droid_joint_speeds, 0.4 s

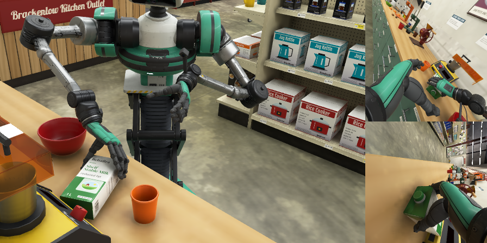R joints 114 43 -125 90 -89 19 146, 644 -158 34, 55 -17 -82, 30 95 0, 96, tips 15 -13 122, 21 107 124, 4 106 126, -13 107 121, -28 104 102. L joints 33 40 -46 138 -7 -60 134, 481 4 169, 51 -83 -21, -85 -52 0, 96, tips 15 22 118, 21 -116 118, 4 -116 119, -13 -117 115, -28 -113 96. Torso joints 253. Camera 1513 -24 670, -88 9 -48, 7 100 5

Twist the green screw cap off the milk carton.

[-0.02, 0.00, 0.02, -0.01, 0.00, 0.00, -0.01, 0.00, 0.002, 0.016, 0.006, 0.001, -0.010, 0.005, 0.000, -0.007, 0.000, 0.000, -0.008, 0.000, -0.002, -0.004, 0.002, 0.00, 0.00, 0.00, -0.01, 0.00, 0.00, 0.00, 0.00, 0.000, 0.000, 0.000, 0.000, 0.000, 0.000, 0.000, 0.000, 0.000, 0.000, 0.000, 0.000, 0.000, 0.000, 0.000, 0.000]
